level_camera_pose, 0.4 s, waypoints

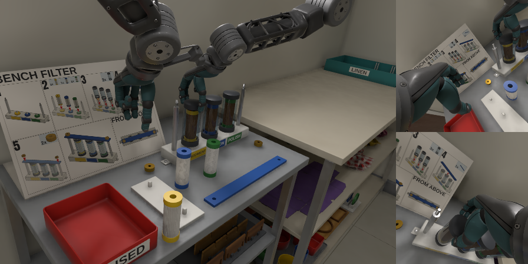R 12 318 843, 0 100 0, -59 0 81, 63, tips 15 8 125, 24 86 125, 7 86 125, -10 40 66. L -107 271 599, 1 100 0, 57 0 -82, 54, tips 15 -13 124, 23 -81 125, 6 -81 125, -10 -40 66. Base. Camera 487, 4 44 90, 100 -9 0
R503580461500600500441500581063t500500500i500500500m500500500r500500500 L473568400501600500557500418054t500500500i500500500m500500500r500500500 B500500500

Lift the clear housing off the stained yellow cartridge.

R503579460500600502505498600058t500499500i500494500m500494500 L473568400501600500558500418054t501501500m500499500r499499499 B500500499
